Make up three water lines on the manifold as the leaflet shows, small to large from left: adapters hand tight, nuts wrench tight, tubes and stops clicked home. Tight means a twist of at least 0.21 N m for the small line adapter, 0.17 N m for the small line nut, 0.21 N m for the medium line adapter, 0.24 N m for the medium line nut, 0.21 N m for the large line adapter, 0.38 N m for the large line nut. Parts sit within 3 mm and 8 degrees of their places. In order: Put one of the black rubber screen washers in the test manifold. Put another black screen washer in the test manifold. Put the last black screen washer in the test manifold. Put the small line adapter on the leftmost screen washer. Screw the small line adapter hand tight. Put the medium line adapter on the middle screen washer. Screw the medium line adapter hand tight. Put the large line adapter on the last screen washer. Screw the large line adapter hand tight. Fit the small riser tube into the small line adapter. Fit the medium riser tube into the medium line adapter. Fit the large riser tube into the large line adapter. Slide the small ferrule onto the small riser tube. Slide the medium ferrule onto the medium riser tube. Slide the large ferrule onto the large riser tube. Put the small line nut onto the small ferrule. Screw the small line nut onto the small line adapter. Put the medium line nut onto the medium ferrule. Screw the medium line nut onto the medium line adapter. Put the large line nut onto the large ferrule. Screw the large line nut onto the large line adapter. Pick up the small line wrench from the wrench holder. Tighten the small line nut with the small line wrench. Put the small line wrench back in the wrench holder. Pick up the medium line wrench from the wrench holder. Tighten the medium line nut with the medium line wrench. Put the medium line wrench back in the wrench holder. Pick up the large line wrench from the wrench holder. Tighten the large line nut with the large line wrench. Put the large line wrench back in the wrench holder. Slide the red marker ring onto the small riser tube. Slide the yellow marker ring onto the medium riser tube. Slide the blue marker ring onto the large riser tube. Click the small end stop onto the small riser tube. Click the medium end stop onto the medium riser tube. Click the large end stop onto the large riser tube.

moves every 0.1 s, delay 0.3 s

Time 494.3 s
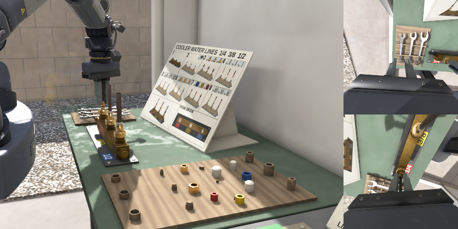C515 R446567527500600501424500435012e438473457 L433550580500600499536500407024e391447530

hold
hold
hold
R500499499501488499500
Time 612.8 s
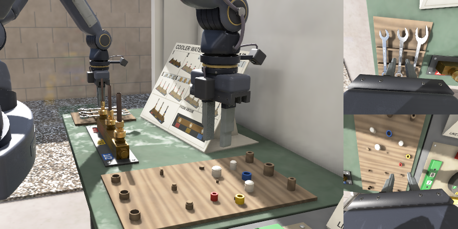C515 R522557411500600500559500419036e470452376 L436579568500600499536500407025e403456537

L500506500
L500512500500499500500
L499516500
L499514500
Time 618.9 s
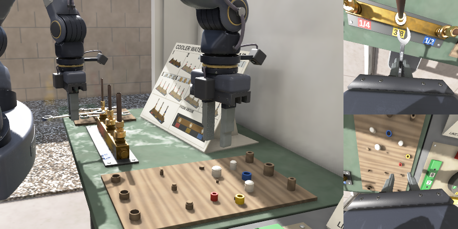C515 R522558411500600500559500419036e470452376 L435568484500600500550500414010e408439505

L501499503
L501499502
L502499499500499500500
L504499496500494500500
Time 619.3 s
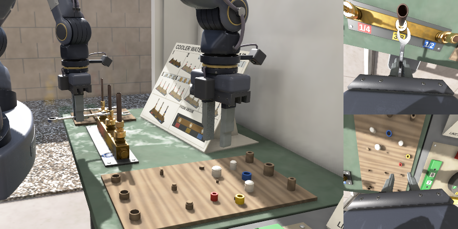C515 R522557411500600500559500419036e470452376 L438569487500600500550500414010e409440506

L505500494500490500500
L506500494500489500500
L506499494500489500500
L506499493500488499500
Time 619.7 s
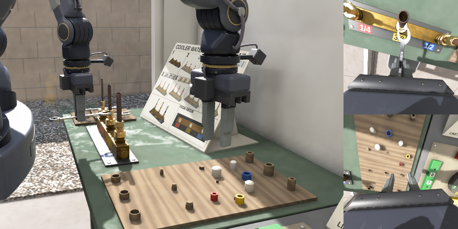C515 R522557411500600500559500419036e470452376 L439569487500600500554500416010e410440506

L506499494500489499500
L503499498500494499500
L501499502
L500499502499500500500
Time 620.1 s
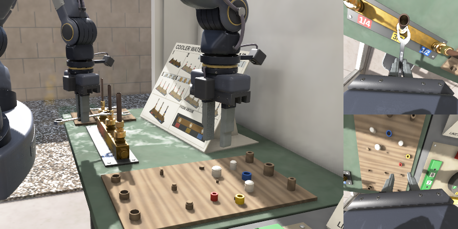C515 R522557411500600500559500419036e470452376 L442569484500600500568500427010e412440502

hold
L499500500500500500500
hold
hold
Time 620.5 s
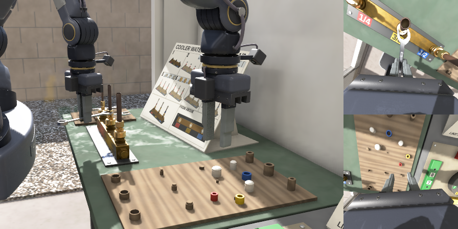C515 R522557411500600500559500419036e470452376 L443569484500600500572500431010e413440502

L500499502500501500500
L501499505
L501499506500501500500
L500499506500503500500
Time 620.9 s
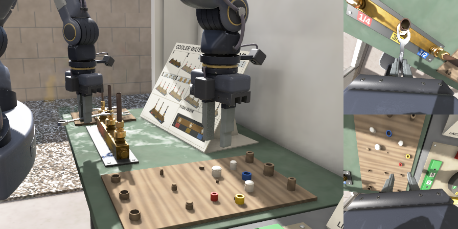C515 R522557411500600500559500419036e470452376 L443569484500600500572500431010e413440502

L497499507500509500500
L494499509500515500500
L493499510500518500500
L493500511501519499500
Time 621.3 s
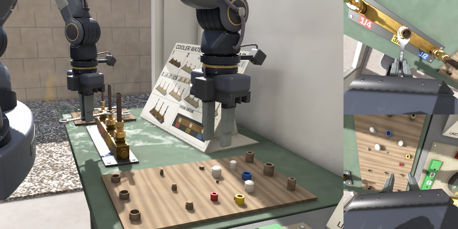C515 R522557411500600500559500419036e470452376 L443569486500600500571500429010e412440504

L494500512501519499500
L495499512500519500500
L496499512500519500500
L496499512501518500500
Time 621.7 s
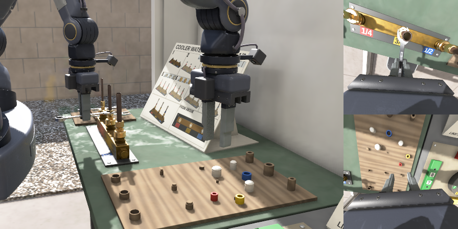C515 R522557411500600500559500419036e470452376 L441569490500600500551500414010e410441508

L498499508501512500500
hold
hold
hold
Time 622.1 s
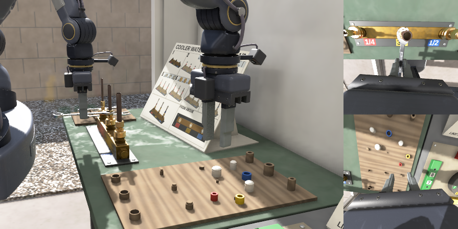C515 R522557411500600500559500419036e470452376 L439569494500600499526499404010e407441513

L500499505500506499500
L499499508500513499500
L499499510500516500500
L500499510501515500500
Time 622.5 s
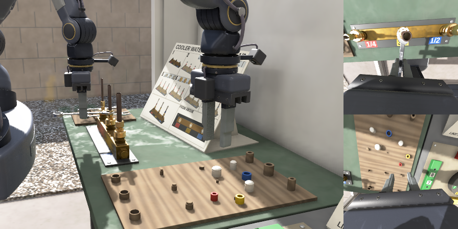C515 R522557411500600500559500419036e470452376 L439569495499600500522500402010e406441513

L500499507501509499500
hold
hold
hold
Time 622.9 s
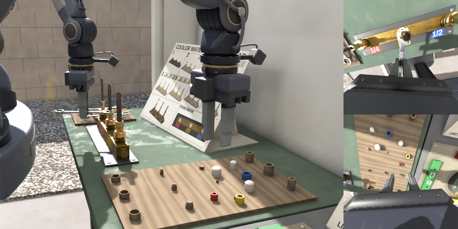C515 R522557411500600500559500419036e470452376 L438569499499600499502499400010e404442516

L500499499500497500500
L500499496500494500500
L497499496
L493500496
L490500496e497499501
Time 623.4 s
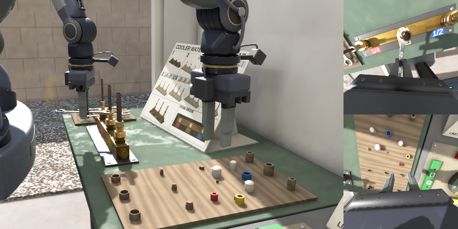C515 R522557411500600500559500419036e470452376 L438569499499600500502500400010e404442516

L488499496e496499501
L487499496e495498499
L486498495e493497498
L491491497
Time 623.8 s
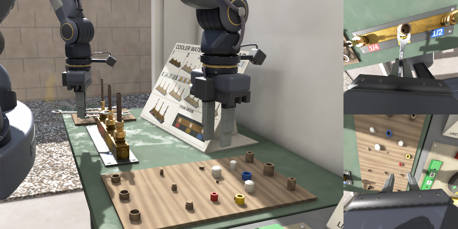C515 R522557411500600500559500419036e470452376 L436569497500600500506500400010e404441515

L496481499
L499466501
L500453501
L500446503500499500500
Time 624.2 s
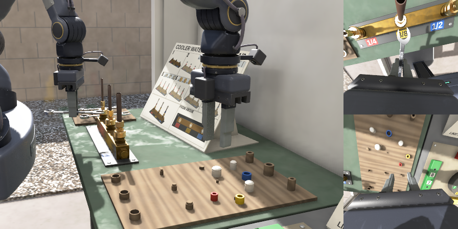C515 R522558411500600500559500419036e470452376 L431567496500600500506500400010e400440515

L499447508
L501456522500497500500
L502469537500495500500
L503489548500494501500
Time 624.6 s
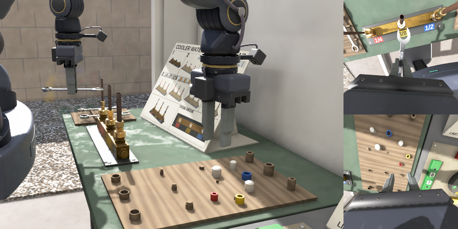C515 R522557411500600500559500419036e470452376 L431549497500600500507500400010e378435511

L503506552500494501500
L504517553501493500500
L503520552501493500500
L503521552501493500500
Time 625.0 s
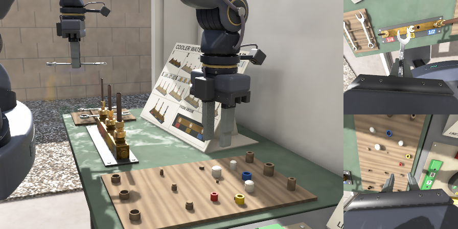C515 R522557411500600500559500419036e470452376 L432536510500600499512499401010e367435508

L503522553501493499500
L503522552501494499500
L503523551501494500500
L503528548501494500500
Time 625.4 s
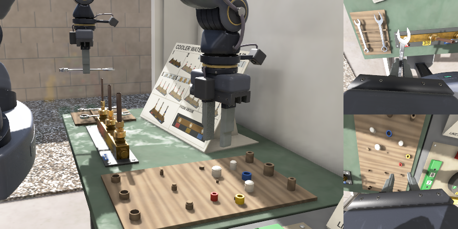C515 R522557411500600500559500419036e470452376 L434544533499600499522499403010e377436514

L502533544501494500500
L501537535501495500500
L501540526
L501541517501498499500
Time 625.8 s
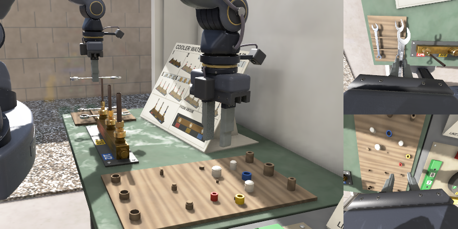C515 R522557411500600500559500419036e470452376 L435555554500600499531499405010e388442524

L501541510
L500533504500499500500
L500523501
L500515499
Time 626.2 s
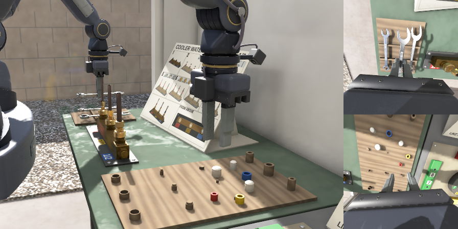C515 R522557411500600500559500419036e470452376 L436572567500600500536500407010e398452535

L499510499
L499508499
L499506499
L499503499
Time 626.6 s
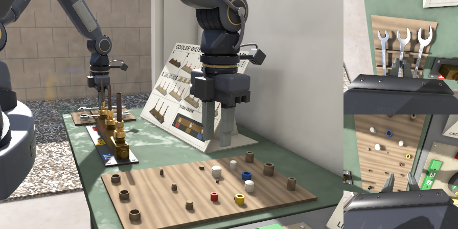C515 R522557411500600500559500419036e470452376 L436583568500600500537500407010e403459540

hold
hold
hold
hold
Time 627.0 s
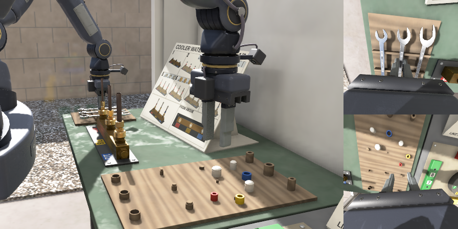C515 R522557411500600500559500419036e470452376 L436586568500600500537500407010e404461541

hold
hold
L499499499500500500514
hold
hold
L500499499
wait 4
L499493499
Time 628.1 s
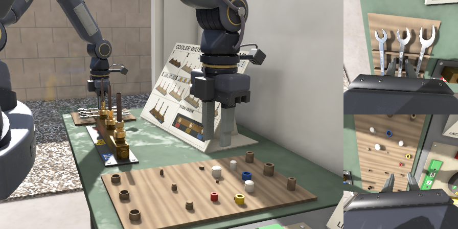C515 R522557411500600500559500419036e470452376 L436586568500600500537500407024e404461541

L499485498
L501473494
L505468488
L510479477
L513496469500500500500
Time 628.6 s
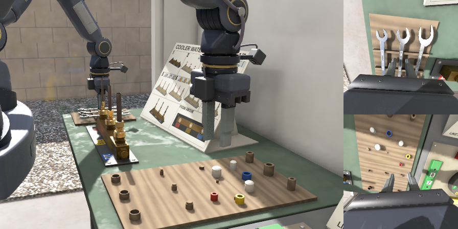C515 R522557412500600500559500419036e470452376 L436583568500600499537500407024e403459540

L510508477
L504511489
L500508496
hold
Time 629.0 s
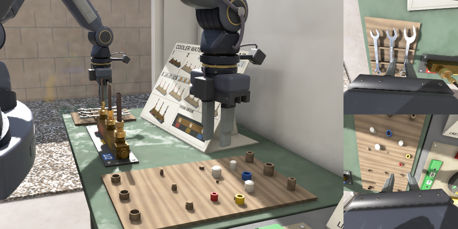C515 R522557411500600500559500419036e470452376 L440576559500600500537500407024e403453534

hold
L499499500
hold
hold
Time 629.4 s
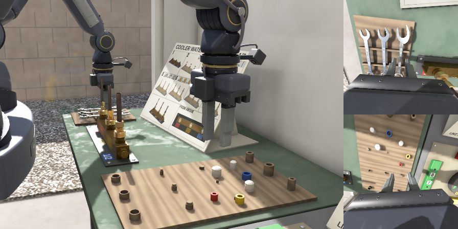C515 R522557411500600500559500419036e470452376 L441579556500600500537500407024e405454534

L500503500
L500507500
L499512500
L499515500
L499513500
L499509500500501500500
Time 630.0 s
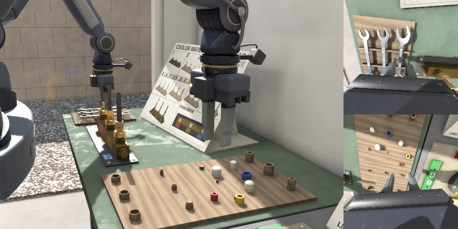C515 R522557411500600500559500419036e470452376 L441580556500600500537500407024e406455535

L499504500
hold
hold
L499499500500500500476
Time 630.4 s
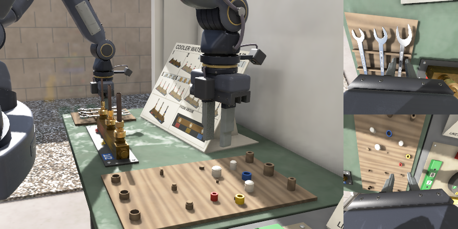C515 R522557411500600500559500419036e470452376 L441586557500600500537500407024e409459537

hold
hold
L500500499
hold
hold
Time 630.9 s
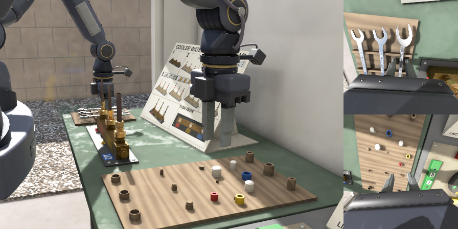C515 R522557411500600500559500419036e470452376 L441586557500600500536500407024e409459537

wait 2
L499492499
L499481499
L500466500
L500454499
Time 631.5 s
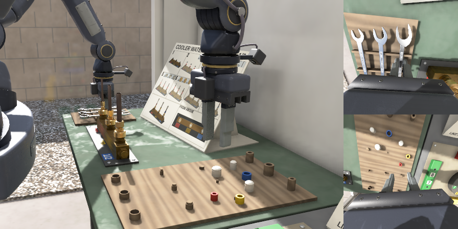C515 R522557411500600500559500419036e470452376 L441586557500600500536500407010e409459537

L499447497
L499446494
L499448485
L499452475
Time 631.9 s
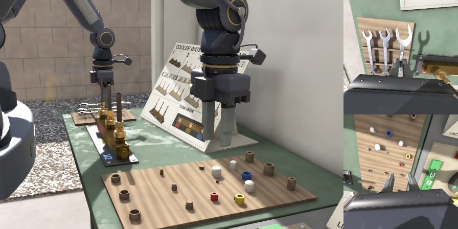C515 R522557411500600500559500419036e470452376 L441574557500600500536500407010e402451532

L498461464
L498471456500500500500
L498481450
L497487447
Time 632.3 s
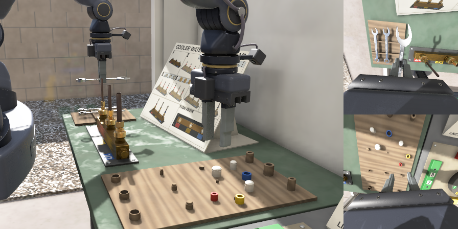C515 R522557411500600500559500419036e470452376 L441552550500600500536500407010e390441522

L497491446
L497491445
L497492446
L497492445
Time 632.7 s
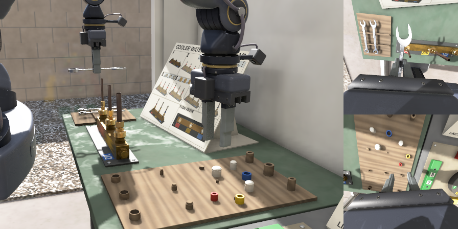C515 R522557411500600500559500419036e470452376 L441543530500600500536500407010e381436514

L498492446
L498493446
L498501448
L497510451
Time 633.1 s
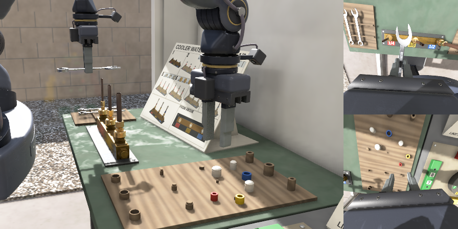C515 R522557411500600500559500419036e470452376 L440539507500600500536500407010e376435510

L498523462
L499532477
L499531488
L499521496
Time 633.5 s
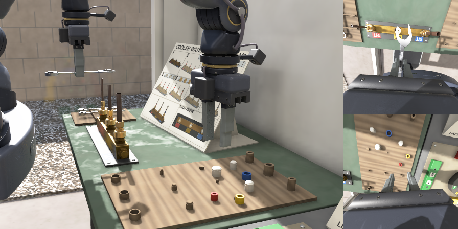C515 R522557411500600500559500419036e470452376 L439540485500600501536501407010e382434508

L498511499
L499503500
hold
hold
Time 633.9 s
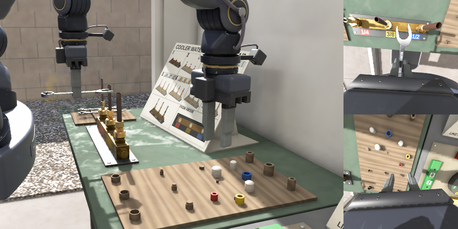C515 R522558411500600500559500419036e470452376 L439552478500600500536500407010e395435507

hold
hold
L499499501
hold
L499500501
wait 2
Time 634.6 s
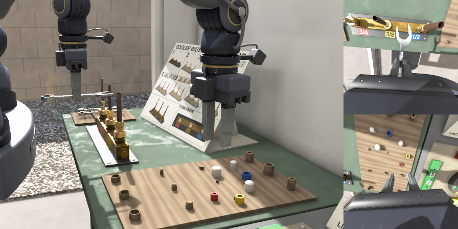C515 R522557411500600500559500419036e470452376 L439553478500600500536500407010e396436507

L499502496
L499505490
L500511482500501500500
L500516475
